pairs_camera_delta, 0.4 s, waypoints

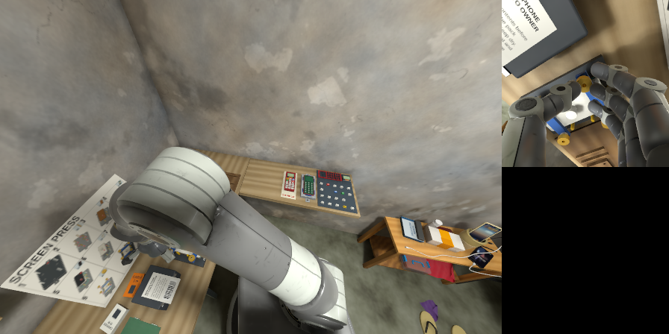R -350 346 696, -3 65 76, -72 -54 44, 11, tips 0 -18 176, 30 16 178, 0 16 178, -30 16 178. Base. Camera 832, 0 -67 -74

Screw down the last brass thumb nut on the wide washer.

position x=+0 y=+1 z=+1 rotation rx=-0.4 ry=-27.5 rz=-30.2 grip=-11 thumb thumb_x=+0 thumb_y=+10 thumb_z=+0 index index_x=+0 index_y=-8 index_z=+0 middle middle_x=+0 middle_y=-8 middle_z=+0 ring ring_x=+0 ring_y=-6 ring_z=+0 | base forward=+0 left=+0 turn_left=+0.0
